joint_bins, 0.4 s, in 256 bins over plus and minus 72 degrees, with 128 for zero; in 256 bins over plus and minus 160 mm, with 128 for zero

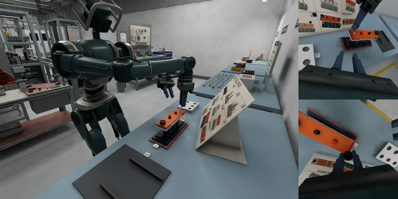R joints 85 -4 -79 46 -101 95 -162, 565 29 133, -1 0 -100, -52 86 0, 25. L joints 22 48 -30 126 54 -57 -163, 460 126 123, 55 -59 -59, -61 -77 19, 28. Torso joints 424. Base. Camera 714 -645 428, -42 82 -38, 89 46 1

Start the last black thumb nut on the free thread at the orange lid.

127 128 128 128 128 127 128 33 128 128 128 128 128 128 128 64 128 128 128 128
